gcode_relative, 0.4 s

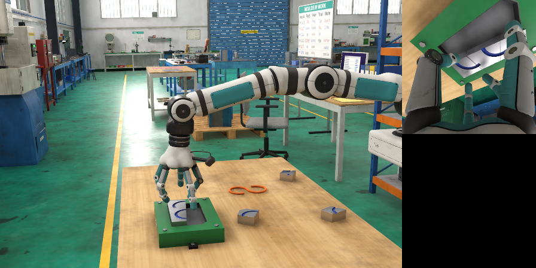R 833 33 81, 9 0 -100, 99 8 9, 62, tips 0 -41 147, 95 -31 142, 23 31 146, -23 30 146, -96 -31 142. Base. Camera 933 1227 520, -14 -97 -21, -99 15 -2

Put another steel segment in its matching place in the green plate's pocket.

G91 G1 X-18.7 Y3.7 Z16.7 A-2.4 B-8.2 C12.4 S70.7
M100 (thumb) 0.0 1.4 0.0
M100 (index) 10.2 -2.9 -7.1
M100 (middle) 0.7 -0.1 1.0
M100 (ring) 0.4 1.0 1.0
M100 (little) -9.1 -3.0 -6.7
